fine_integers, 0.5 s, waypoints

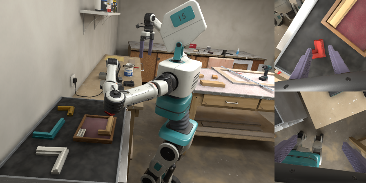R 353 -120 312, 0 0 -100, 0 -100 0, 128. L 337 310 61, -1 1 -100, 25 97 1, 46. Base. Camera -257 1118 592, 43 -82 -39, -86 -50 10
35329,-11977,31167,31415,-1,6,12800,33716,31011,6139,-3942,-31106,-98,4613,0,0,0

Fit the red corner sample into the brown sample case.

35287,-11935,31181,31423,-2,-4,12800,33911,30885,2559,-3758,-31187,6,4613,-16,4,3
